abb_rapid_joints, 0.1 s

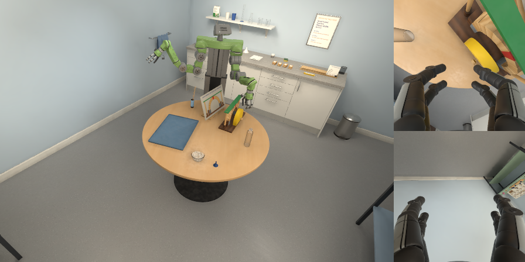R joints 70 10 79 64 128 138 67, 267 -712 480, 24 -66 -71, 94 -3 35, 126, tips 18 -74 147, 18 74 147, -18 74 147, -18 -74 147. L joints 18 33 63 15 57 -144 67, 608 365 270, 0 0 -100, -88 -47 0, 51, tips 19 34 146, 18 -33 147, -18 -33 146, -18 33 146. Torso joints 699. Base. Camera 2496 129 1332, -79 -10 -61, -17 98 6
T_ROB_R: MoveAbsJ [70.3,10.1,79.1,63.6,127.8,138.0,66.7], vmax, fine, tool0;
T_ROB_R: g_MoveTo 126.1;
T_ROB_R: Set_thumb [18.4,-73.9,146.7];
T_ROB_R: Set_index [18.4,73.7,146.7];
T_ROB_R: Set_middle [-18.4,73.7,146.7];
T_ROB_R: Set_ring [-18.4,-73.7,146.7];
T_ROB_L: MoveAbsJ [17.7,32.8,63.2,14.9,57.0,-143.7,67.3], vmax, fine, tool0;
T_ROB_L: g_MoveTo 51.3;
T_ROB_L: Set_thumb [18.8,34.0,146.5];
T_ROB_L: Set_index [18.4,-33.3,146.7];
T_ROB_L: Set_middle [-18.4,-32.9,146.2];
T_ROB_L: Set_ring [-18.4,33.4,146.3];
Set_torso [698.9];
Set_base [0.0,0.0,0.0];

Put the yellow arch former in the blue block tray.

T_ROB_R: MoveAbsJ [70.2,10.1,79.1,63.6,127.7,138.0,66.7], vmax, fine, tool0;
T_ROB_R: Set_thumb [18.4,-73.8,146.7];
T_ROB_R: Set_index [18.4,73.6,146.7];
T_ROB_R: Set_middle [-18.4,73.6,146.7];
T_ROB_R: Set_ring [-18.4,-73.6,146.7];
T_ROB_L: MoveAbsJ [17.7,32.9,63.0,14.9,56.9,-143.6,67.2], vmax, fine, tool0;
T_ROB_L: g_MoveTo 51.2;
T_ROB_L: Set_thumb [18.9,34.6,146.5];
T_ROB_L: Set_index [18.4,-33.2,146.8];
T_ROB_L: Set_middle [-18.4,-33.0,146.1];
T_ROB_L: Set_ring [-18.4,33.6,146.3];
Set_base [19.7,-54.7,5.4];
